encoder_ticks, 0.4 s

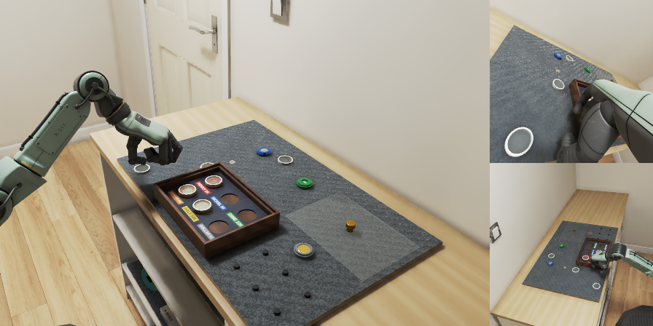R joints -8 -10 136 -27 -98 37, 450 -31 69, 1 -1 -100, 76 -65 1, 28, tips 22 24 128, 22 89 130, 8 53 90, -14 49 79. Torso joints 620. Base. Camera -34 -903 674, 58 62 -52, 74 -67 1
1961,1936,3596,1737,931,2473,28,22,24,128,22,89,130,8,53,90,-14,49,79,620,0,0,2048

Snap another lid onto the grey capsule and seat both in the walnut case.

1804,1940,3544,1688,918,2591,28,21,24,128,22,88,130,8,53,90,-14,48,79,620,0,0,2048
